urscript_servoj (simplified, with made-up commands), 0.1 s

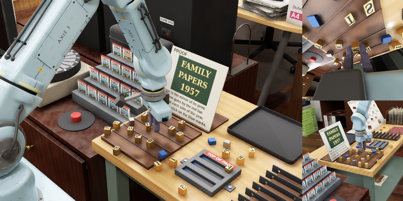R joints -5 44 -2 111 -4 28 14, 540 31 52, 1 0 -100, -35 -94 0, 16. Torso joints 504. Base. Camera -195 -706 769, 60 61 -53, 71 -70 -1
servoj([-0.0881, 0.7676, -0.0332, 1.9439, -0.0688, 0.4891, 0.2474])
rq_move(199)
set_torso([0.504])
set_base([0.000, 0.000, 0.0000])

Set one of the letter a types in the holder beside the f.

servoj([-0.0421, 0.7465, -0.0709, 1.9291, -0.0264, 0.5374, 0.2967])
rq_move(219)
